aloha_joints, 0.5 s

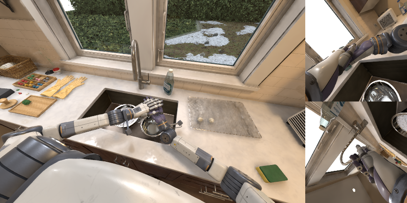R joints 34 9 -79 83 -113 -38 -35, 500 168 1127, 30 36 88, 56 68 -47, 29, tips 56 104 74, 27 143 97, 5 153 102, -18 145 98, -40 123 85. L joints -2 61 -31 123 20 -9 28, 463 173 1011, 46 -38 -80, -62 51 -60, 30, tips 55 -104 74, 27 -144 97, 4 -154 102, -18 -145 97, -40 -123 85. Torso joints 838. Base. Head 22 48. Camera 124 29 1548, 62 25 -74, 38 -93 0
[-0.043, 1.073, -0.538, 2.145, 0.354, -0.155, 0.495, 0.31, 0.055, -0.104, 0.074, 0.027, -0.144, 0.097, 0.004, -0.154, 0.102, -0.018, -0.145, 0.097, -0.040, -0.123, 0.085, 0.588, 0.161, -1.374, 1.454, -1.972, -0.659, -0.617, 0.30, 0.056, 0.104, 0.074, 0.027, 0.143, 0.097, 0.005, 0.153, 0.102, -0.018, 0.145, 0.098, -0.040, 0.123, 0.085, 0.838, 0.000, 0.000, 0.000, 0.385, 0.839]

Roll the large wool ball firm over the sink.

[-0.188, 1.116, -0.432, 2.176, 0.354, -0.109, 0.492, 0.30, 0.055, -0.104, 0.074, 0.027, -0.143, 0.097, 0.004, -0.151, 0.104, -0.018, -0.145, 0.098, -0.040, -0.123, 0.085, 0.589, 0.160, -1.372, 1.452, -1.970, -0.657, -0.616, 0.31, 0.056, 0.104, 0.074, 0.027, 0.143, 0.097, 0.005, 0.154, 0.102, -0.018, 0.145, 0.098, -0.040, 0.123, 0.084, 0.838, 0.000, 0.000, 0.000, 0.385, 0.839]
